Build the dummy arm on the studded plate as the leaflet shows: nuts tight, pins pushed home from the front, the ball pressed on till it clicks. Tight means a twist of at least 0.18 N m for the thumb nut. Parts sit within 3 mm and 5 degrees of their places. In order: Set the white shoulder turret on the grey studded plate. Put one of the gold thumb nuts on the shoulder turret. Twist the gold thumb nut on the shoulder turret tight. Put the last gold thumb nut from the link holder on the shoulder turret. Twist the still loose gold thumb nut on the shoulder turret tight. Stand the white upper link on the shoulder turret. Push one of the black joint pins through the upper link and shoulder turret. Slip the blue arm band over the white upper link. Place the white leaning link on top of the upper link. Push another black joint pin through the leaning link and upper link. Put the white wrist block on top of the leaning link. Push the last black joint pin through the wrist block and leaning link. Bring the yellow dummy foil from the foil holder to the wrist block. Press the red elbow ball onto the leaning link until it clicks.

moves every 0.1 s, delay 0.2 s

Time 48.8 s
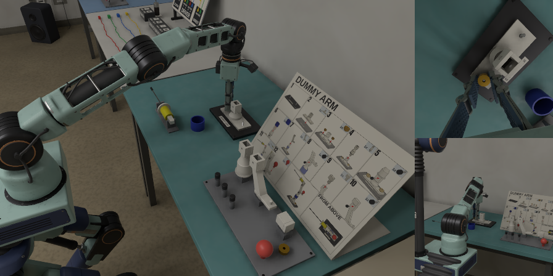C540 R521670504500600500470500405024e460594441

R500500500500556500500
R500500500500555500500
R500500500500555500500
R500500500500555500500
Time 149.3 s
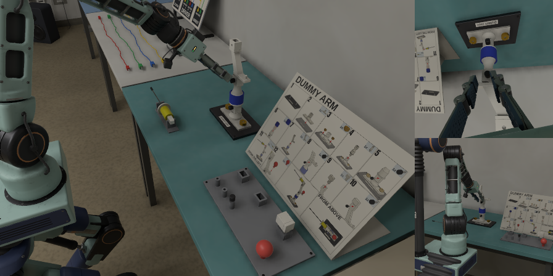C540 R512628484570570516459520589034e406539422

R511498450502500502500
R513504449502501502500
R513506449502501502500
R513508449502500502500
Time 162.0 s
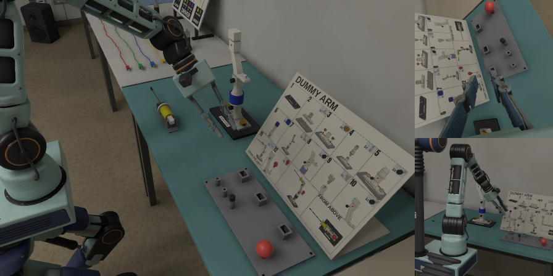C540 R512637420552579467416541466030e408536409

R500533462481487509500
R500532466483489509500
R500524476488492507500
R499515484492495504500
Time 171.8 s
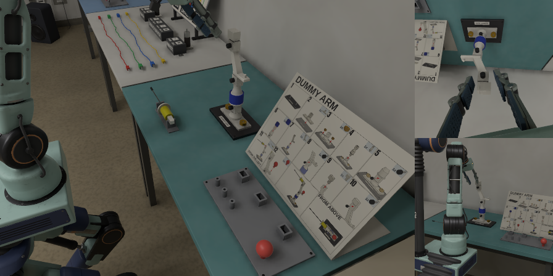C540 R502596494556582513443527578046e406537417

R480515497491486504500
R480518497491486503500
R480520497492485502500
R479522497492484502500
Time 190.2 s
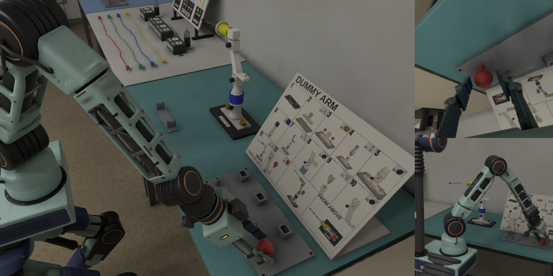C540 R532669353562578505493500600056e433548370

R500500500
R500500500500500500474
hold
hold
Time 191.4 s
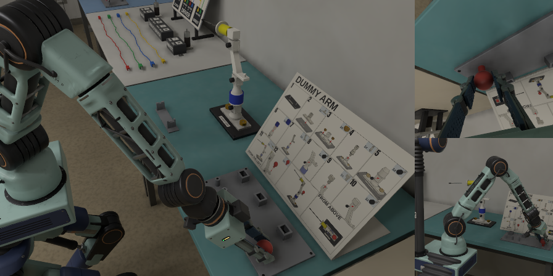C540 R532670353563578504493500600037e434549370

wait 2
R500496500
R500490500
R500482503500499500500
R500475508500498500500
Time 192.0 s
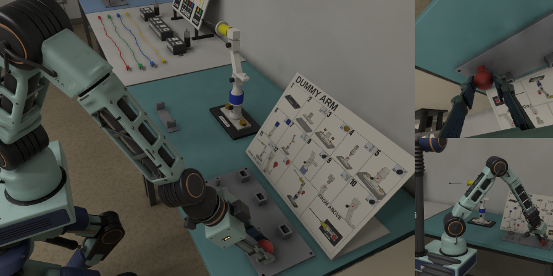C540 R532669353563578504493500600037e434549370

R500473517499497501500
R500473528499494502500
R500476538498492503500
R499478544498491503500
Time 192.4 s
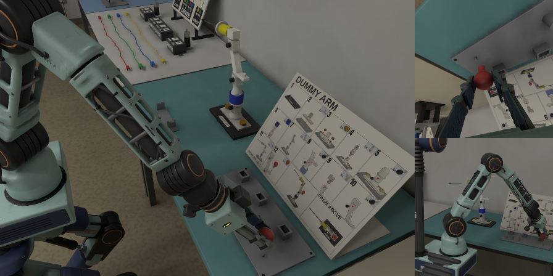C540 R532659357562578506490500600037e429544377

R499479548499490502500
R500480547499490502500
R500481547499490502500
R500481548499490502500
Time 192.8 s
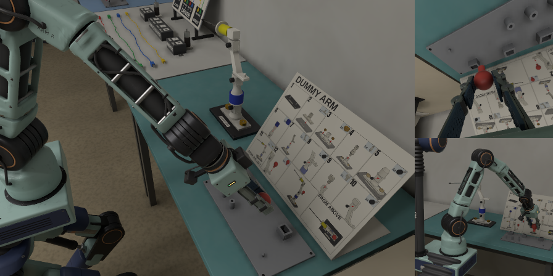C540 R532649375558580512477502597037e424540387

R499481549500489501500
R499482549500489501500
R500482549500489501500
R500482549499489501500
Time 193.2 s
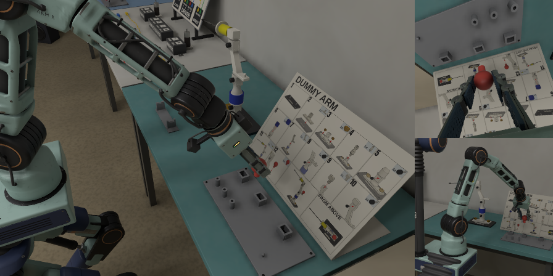C540 R532641396554582519463503593037e419538393

R499482550500489501500
R499483549500489500500
R500484549500489500500
R500484549500489500500
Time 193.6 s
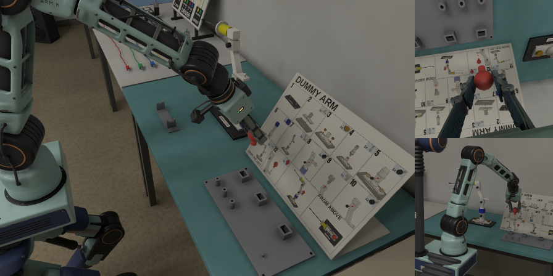C540 R531633417549583526448503585037e417537397

R499484549501489500500
R499484549501489499500
R499485549501489499500
R499486549501490499500
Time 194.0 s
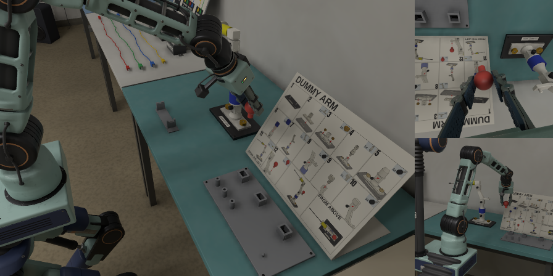C540 R531626439544583534435503576037e419538401

R500486549501490499500
R500486551501489498500
R499489549502489498500
R499491545502490498500
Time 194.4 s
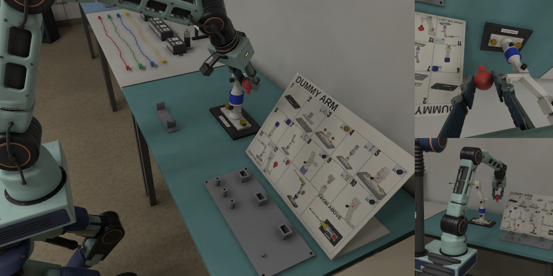C540 R530619460539582541424504565037e422540405

R500495533502493498500
R500498522501495499500
R500499510
hold
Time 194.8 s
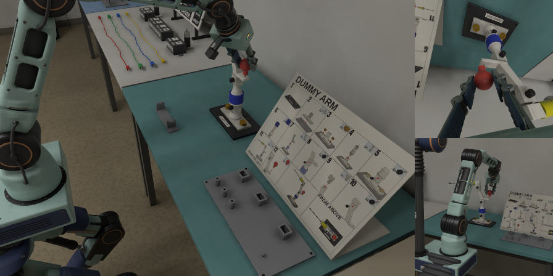C540 R530616479534581547415505553037e427543410

hold
hold
hold
R500502500501500499500
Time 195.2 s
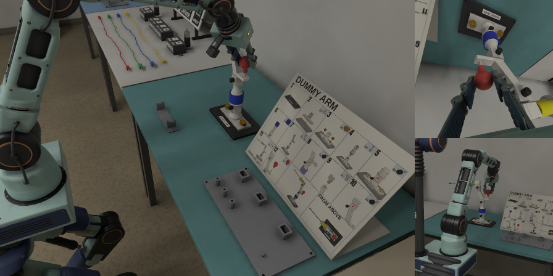C540 R530616481534581549414505551037e428544411

R500505499
R501506499501500499500
R501506500
R500506500
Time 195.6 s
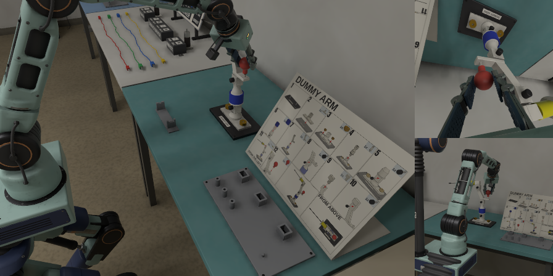C540 R530617481535580550414505551037e428543410

R500505499
R500503499
hold
hold
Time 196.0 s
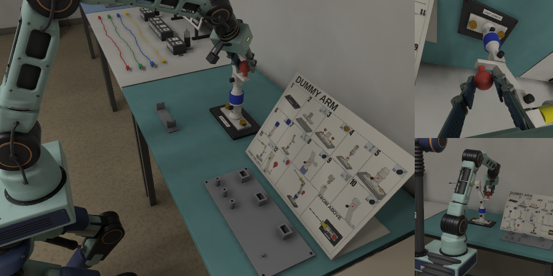C540 R530619481535579550414505551037e428543410

hold
R500502500
R500504500
R500505500
R500504499
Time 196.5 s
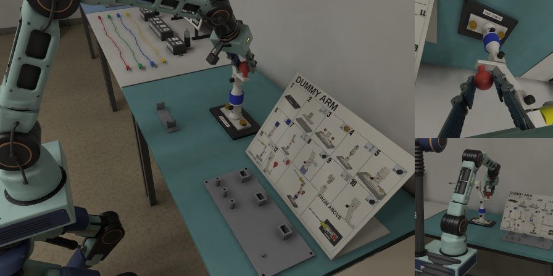C540 R530620481535579550414505551037e428544410

R500503500
hold
R500501500
R500499500
R500497501
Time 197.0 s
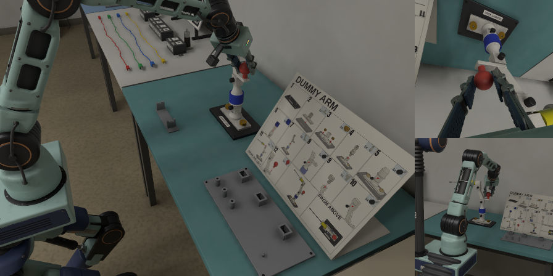C540 R530621481535579550414505552037e429544410

R500497501
R500497500
hold
hold
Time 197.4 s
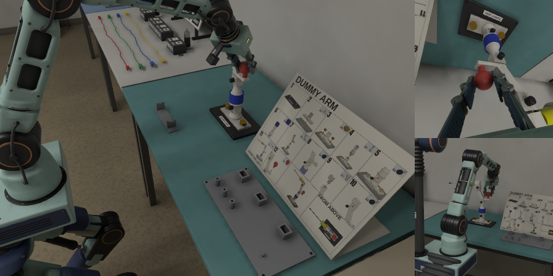C540 R530620481535580549414505551037e428544410

hold
R500500500
R500501500
hold
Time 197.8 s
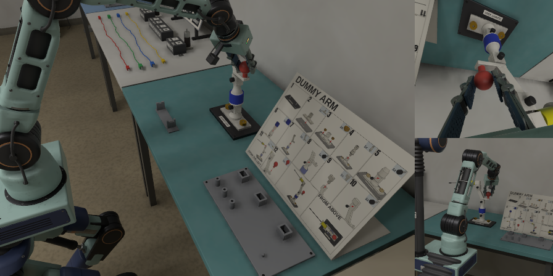C540 R530620481535580550414505551037e428544410

hold
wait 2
R500500500500500500514
hold
hold
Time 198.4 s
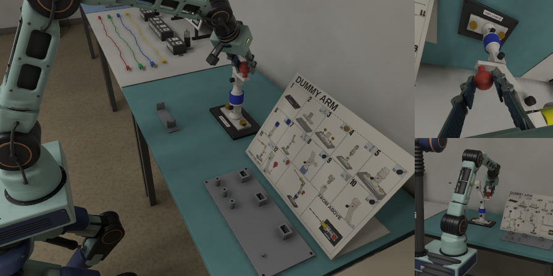C540 R530620481535579550414506551037e428544410

hold
hold
hold
hold
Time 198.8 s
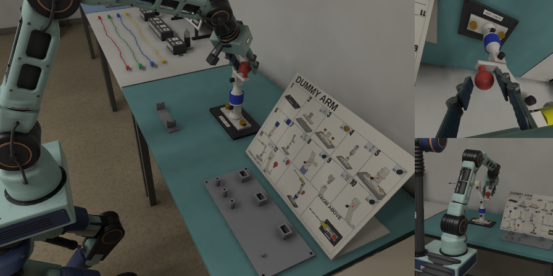C540 R530620481535579550414506551052e428544410

hold
R499497498
R497493495
R494487492
R492482489
R488479485
R483479482
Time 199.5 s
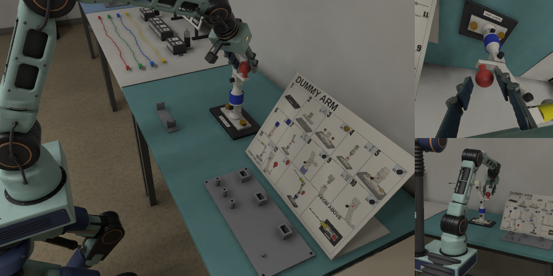C540 R529617479535579550414506551052e426542409

R479483481
R475489481
R476497484
R478501487
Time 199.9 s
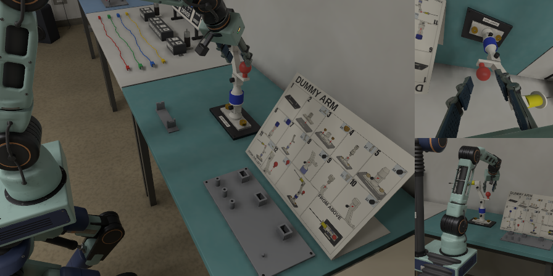C540 R522608472535579550415506552052e417538404

R484502491
R490501494
R496501497
hold
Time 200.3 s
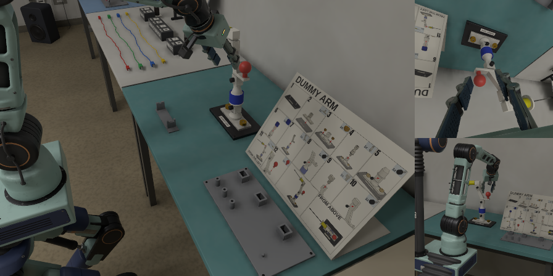C540 R513608466535579550415506552052e408535400

hold
hold
hold
hold
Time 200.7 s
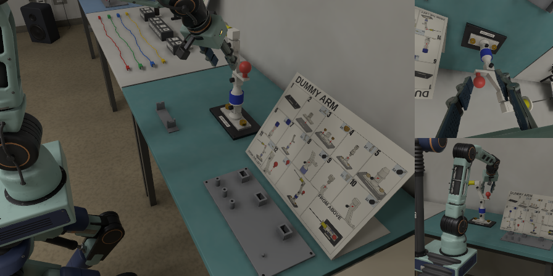C540 R512608465535579550414506551052e407535400

hold
hold
hold
hold
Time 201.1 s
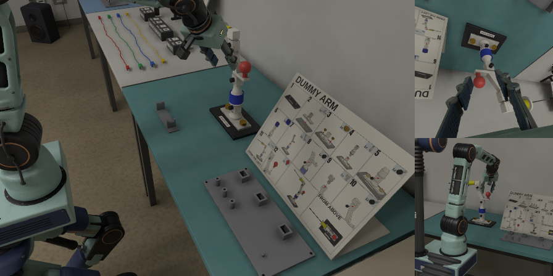C540 R512608465535579550414506551052e407535400

hold
hold
hold
hold
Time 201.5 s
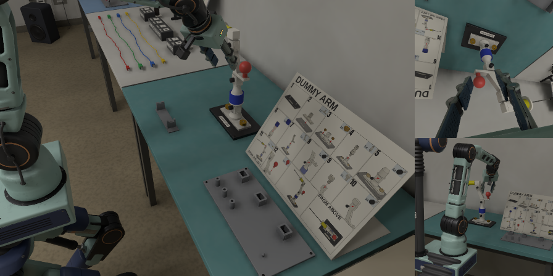C540 R512608465535579550414505551052e407535400

done
